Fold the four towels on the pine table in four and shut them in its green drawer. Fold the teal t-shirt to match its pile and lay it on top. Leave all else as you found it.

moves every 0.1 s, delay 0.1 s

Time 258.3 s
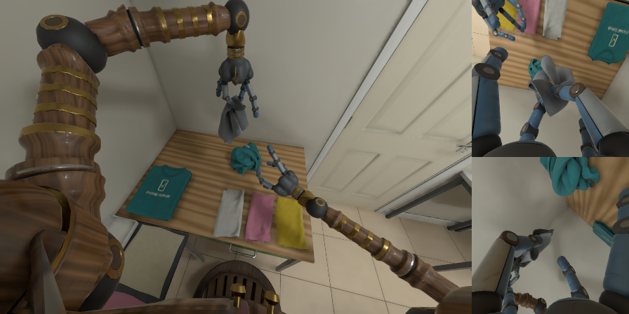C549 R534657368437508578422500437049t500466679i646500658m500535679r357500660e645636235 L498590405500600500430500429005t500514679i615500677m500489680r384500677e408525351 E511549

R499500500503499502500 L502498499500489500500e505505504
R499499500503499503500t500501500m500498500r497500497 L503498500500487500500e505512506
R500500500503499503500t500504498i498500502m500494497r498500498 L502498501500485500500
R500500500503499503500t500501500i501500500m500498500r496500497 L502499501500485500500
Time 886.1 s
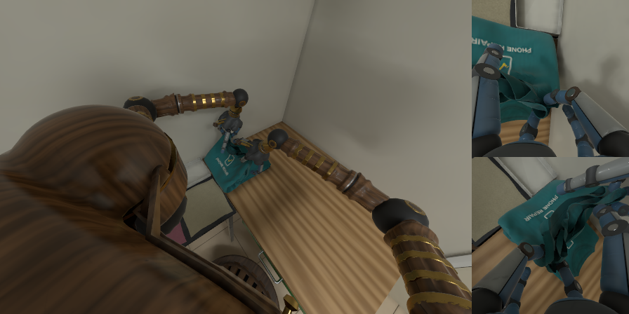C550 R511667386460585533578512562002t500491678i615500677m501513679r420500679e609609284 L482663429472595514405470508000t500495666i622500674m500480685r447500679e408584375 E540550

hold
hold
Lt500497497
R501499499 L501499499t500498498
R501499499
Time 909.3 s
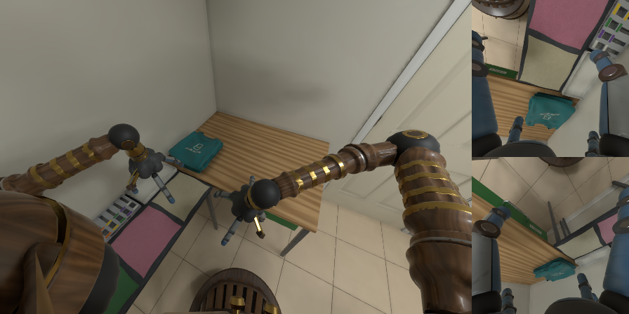C547 R501660324476593529413466535195t500390679i646500657m500610679r354500657e617575325 L410647356498599517420508440195t500610679i646500657m500390679r355500658e334593275 E510547

done
